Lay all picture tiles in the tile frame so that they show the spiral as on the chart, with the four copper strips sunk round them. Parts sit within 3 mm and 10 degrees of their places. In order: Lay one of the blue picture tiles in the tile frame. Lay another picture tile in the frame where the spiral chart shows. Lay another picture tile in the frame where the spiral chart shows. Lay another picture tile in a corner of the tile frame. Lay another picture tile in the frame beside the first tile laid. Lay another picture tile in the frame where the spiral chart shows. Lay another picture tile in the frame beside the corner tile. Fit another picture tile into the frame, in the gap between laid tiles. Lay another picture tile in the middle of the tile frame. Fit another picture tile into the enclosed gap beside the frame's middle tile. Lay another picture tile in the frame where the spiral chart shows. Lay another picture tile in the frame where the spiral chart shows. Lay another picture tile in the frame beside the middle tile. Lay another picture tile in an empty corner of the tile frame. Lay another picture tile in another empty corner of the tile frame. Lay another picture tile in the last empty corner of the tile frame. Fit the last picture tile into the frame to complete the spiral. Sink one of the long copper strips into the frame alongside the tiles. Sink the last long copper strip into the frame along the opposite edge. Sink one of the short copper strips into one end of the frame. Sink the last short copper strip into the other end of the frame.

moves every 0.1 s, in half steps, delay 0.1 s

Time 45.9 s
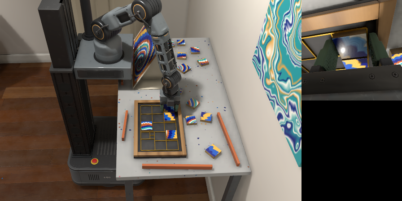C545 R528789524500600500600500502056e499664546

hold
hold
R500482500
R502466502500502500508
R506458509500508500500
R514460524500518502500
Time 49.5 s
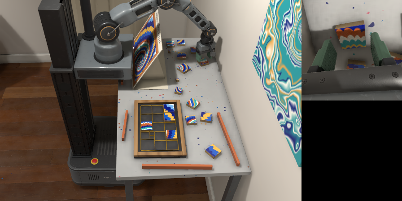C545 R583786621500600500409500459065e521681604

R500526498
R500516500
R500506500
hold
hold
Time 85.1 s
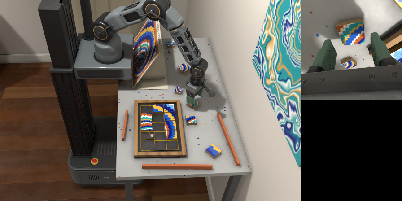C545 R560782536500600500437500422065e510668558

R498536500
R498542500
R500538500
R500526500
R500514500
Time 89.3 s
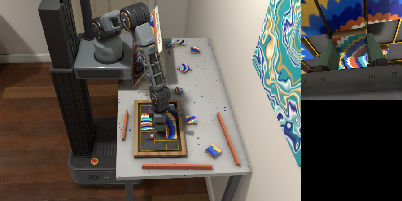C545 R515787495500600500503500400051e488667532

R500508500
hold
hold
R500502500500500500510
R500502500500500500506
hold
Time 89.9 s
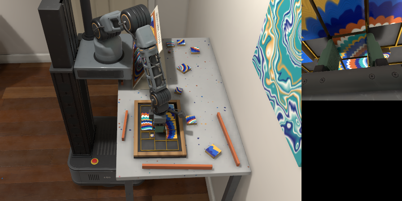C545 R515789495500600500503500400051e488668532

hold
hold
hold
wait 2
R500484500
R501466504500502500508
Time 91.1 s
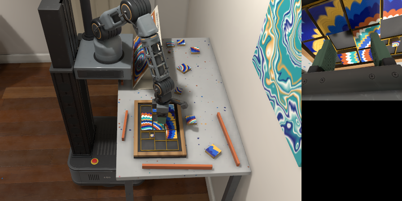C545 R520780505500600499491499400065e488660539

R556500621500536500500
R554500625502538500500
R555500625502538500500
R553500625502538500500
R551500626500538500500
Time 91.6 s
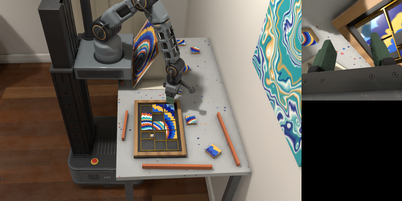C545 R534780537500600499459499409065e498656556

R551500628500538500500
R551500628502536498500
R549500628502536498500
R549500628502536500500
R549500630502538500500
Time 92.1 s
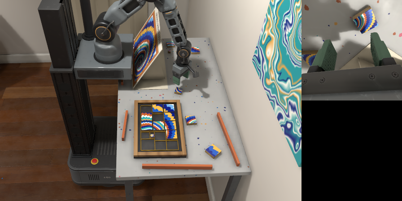C545 R547780571500600499431499428065e506656575

R547502628500538500500
R547500628500536500500
R547500630502536500500
R547500630502538500500
R547502630502538500500
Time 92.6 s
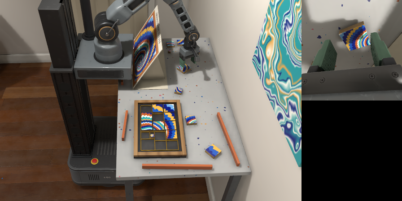C545 R559780605500600499411499455065e510661594

R547502630502536498500
R547504628500536498500
R544506625500536500500
R542508613502532500500
R532508584502524500500
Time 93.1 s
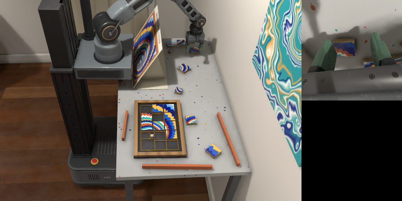C545 R570780639500600499401500487065e514672612

R521508553502516500500
R512506524
R505504507
hold
hold
R500514500
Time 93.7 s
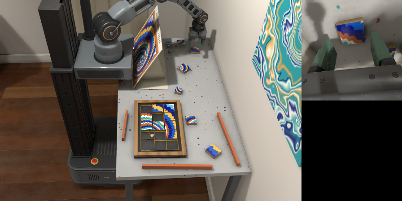C545 R574782649500600500400500496065e515680618

R500530500
R500536500
R500532500
R500522498
R500512498
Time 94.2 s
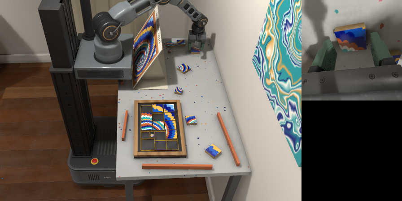C545 R574788649500600500400500496065e517684619

hold
R500502500
R500500500500502500481
hold
hold
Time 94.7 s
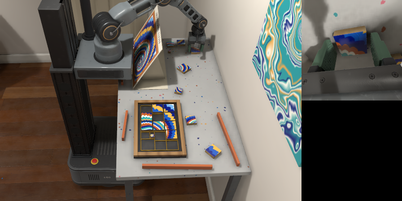C545 R574790649500600500400500497065e517686619

R500500500
hold
hold
hold
hold
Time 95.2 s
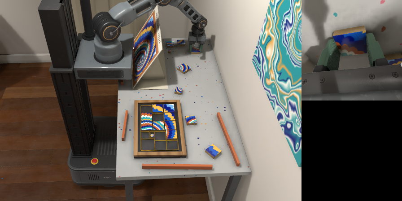C545 R574790649500600500400500497051e517685619

R500500500500500500494
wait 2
R500482500
R500464498500498500500
R494452485500488500500
R486450464500478500500
R477464433500458500500
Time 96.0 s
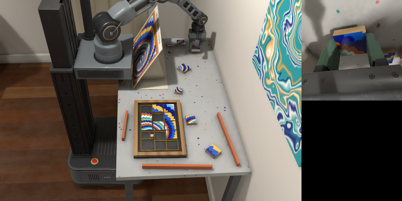C545 R573782646500600500400500491051e516681617

R467482406500440500500
R462494389500430500500
R461498383498426500500
R461500383498426500500
R461500385498428500500
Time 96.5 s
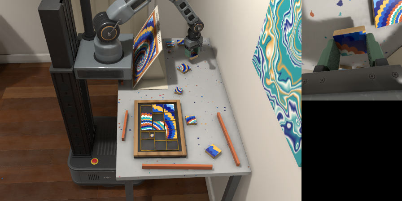C545 R564779620501600500421501438051e512666605

R462500387500428502500
R462500389500428502500
R464500388498430500500
R462500391498430500500
R461500393500432500500
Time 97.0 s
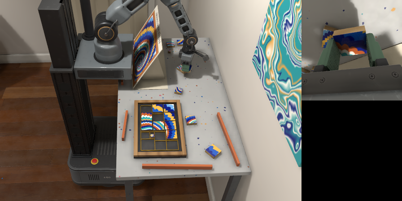C545 R554779590500600500475500403051e509659589

R459500395500432500500
R457500396498432500500
R457500397498432500500
R456500400498434500500
R456500400498436500500
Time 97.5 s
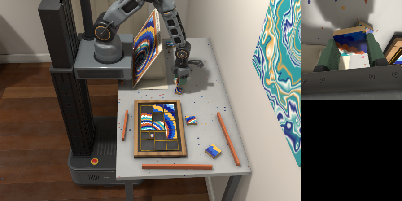C545 R542779560500600500541500409051e503655570

R452500400500436500500
R452500402500434500500
R450500403498434500500
R448502403498436500500
R446502403498436500500
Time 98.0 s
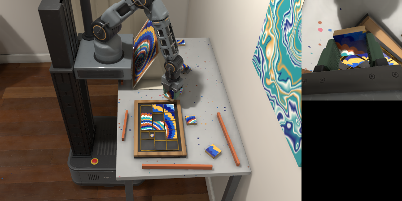C545 R530779537501600500582500443051e498655558

R446504403498436500500
R449506407498438500500
R452508415500442502500
R463510435500456502500
R477512457498472500500
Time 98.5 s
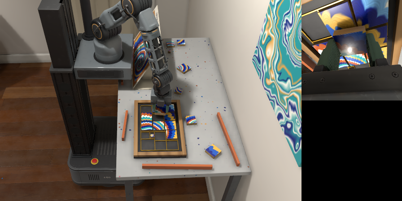C545 R516781513500600500600500494051e489657544

R490506477498486500500
R499502492
hold
hold
R500508502
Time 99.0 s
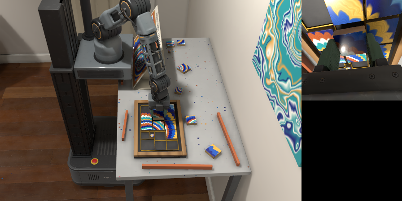C545 R515782509500600500600500503051e488659541

R500516502
R500518500
R500516500
R500514500
R500510500
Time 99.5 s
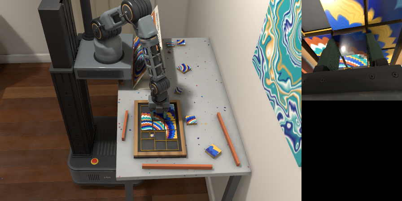C545 R514786509500600500600500503051e489661539

hold
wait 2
R500500500500500500510
R500500500500500500506
hold
hold
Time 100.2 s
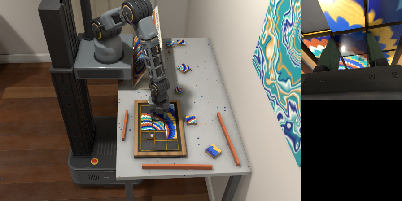C545 R515787509500600500600500503051e490662538

hold
hold
hold
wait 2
R500486500
R501472504500500500474
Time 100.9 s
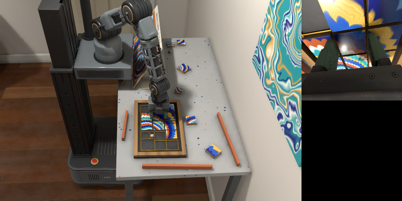C545 R515787509500600500600500503057e490662538

R506468515500496500500
R515474532500490502500
R530484562500480502500
R543494590501472504500
R548498608501468504500
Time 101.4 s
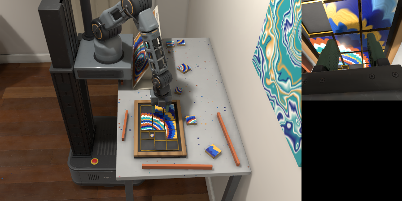C545 R518780516499600499599501510049e490656545

R549500616503466504500
R545500618505464503500
R542500621505464505500
R536500622505464503500
R530500625505464503500
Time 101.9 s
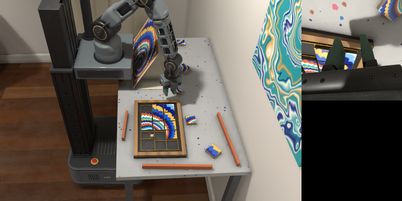C545 R530780547495600500591505540031e499654562

R524500626505464503500
R520500626505464503500
R514500627505464503500
R510500628507466503500
R506500629507466503500
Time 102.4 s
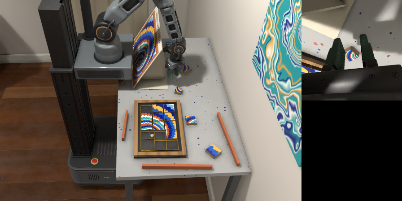C545 R536780580491600500573506568031e504654582

R502500627507466503500
R496500628507466503500
R494500629507468503500
R494500629507468503500
R494502629507468503500
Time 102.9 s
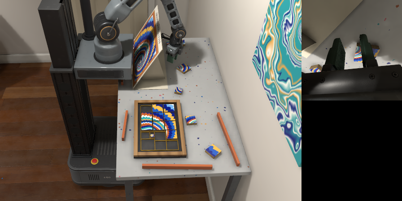C545 R535780614488599502549504587031e504656601

R493504623507468503500
R494506614507470503500
R498508585507478503500
R501506555504488501500
R500504526
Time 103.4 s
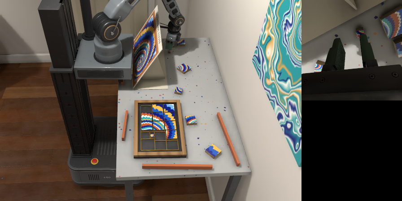C545 R533781644485599502524501597031e502661617

R499502508502498500500
hold
hold
R498514498500498500500
R494530499500496500500
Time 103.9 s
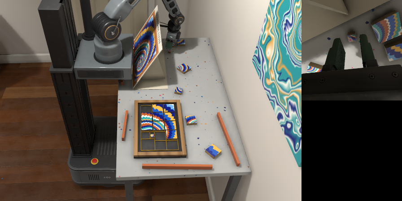C545 R533781647485599503521500598031e502662619

R494536499
R496532499
R496520501
R498512500
hold
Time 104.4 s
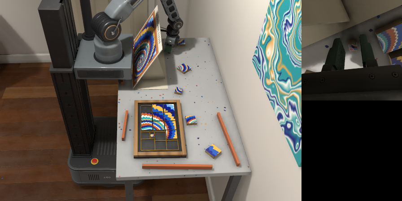C545 R532789647485599503520500598031e505667621

hold
R500500500500500500480
hold
hold
hold
hold
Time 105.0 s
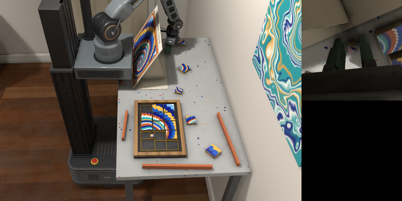C545 R532790647485599503520500598019e505668621

hold
hold
hold
R500500500500500500494
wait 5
R500482500
R499464496500502500500
R503452483500512500500
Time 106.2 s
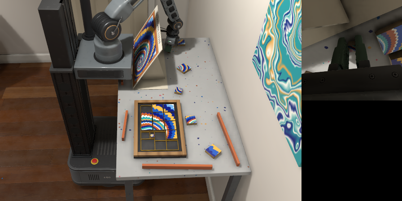C545 R532788647485599503520500598016e505667621

R506452465500526500500
R514466433500548500500
R519482402500570500500
R522494383500584500500
R522498375498588500500
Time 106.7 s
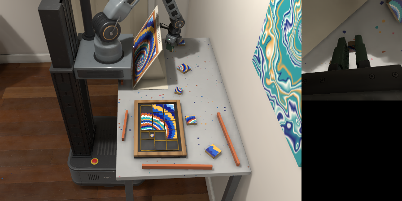C545 R535779633487599508551500586016e502657610

R522500373498590500500
R520502373498592500500
R516502374498592500500
R514500374498592500500
R511500377498590498500
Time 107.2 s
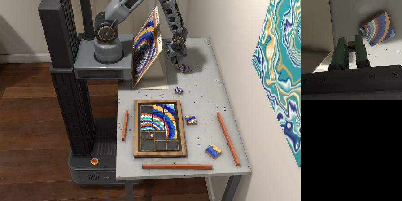C545 R540779600497599515598500520016e504654589

R504500376498590498500
R498502377498592500500
R495502379498592500500
R489502382498592500500
R481500383498590500500
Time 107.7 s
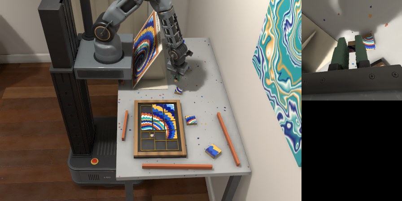C545 R541779568509599513581500441016e502653571

R475500384498590500500
R471500385498592500500
R466502388500592500500
R460502391498590500500
R454502392498592500500
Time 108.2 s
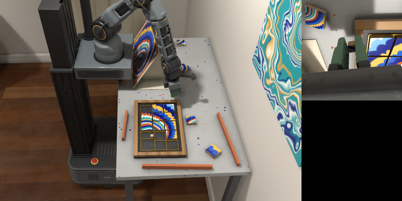C545 R533779534515599501502501400016e494654554

R452500392498592500500
R448500393498592500500
R445502395498590500500
R443502398500590500500
R443502398500592500500
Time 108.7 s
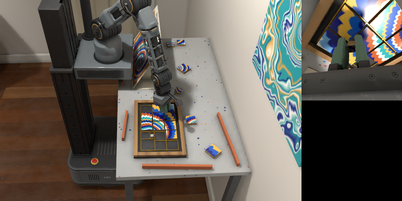C545 R521779509512599490433500425016e488656544

R446506401498588500500
R451510411498580502500
R465512433500560502500
R479510455500538500500
R491506479498520500500
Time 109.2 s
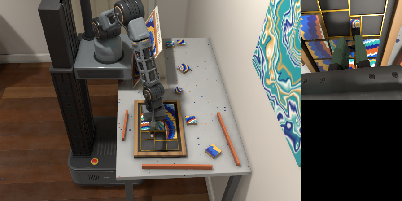C545 R508780486502599485401500489016e482662533

R497502494
R502500500
hold
hold
hold
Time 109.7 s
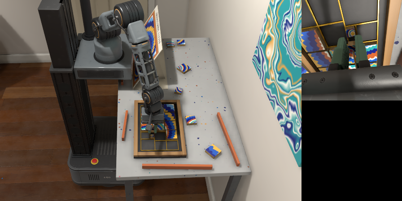C545 R507781483500599484400500498016e482663532

R500508500
R500516500
R500520498
R500518500
R500512500500500498500
R500506500
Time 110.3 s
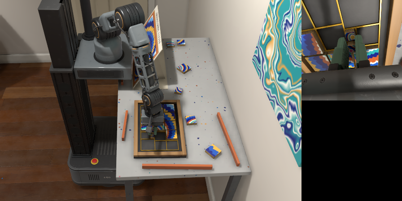C545 R507785483500599485400500498016e483665530

hold
hold
hold
R500500500500500500510
R500500500500500500506
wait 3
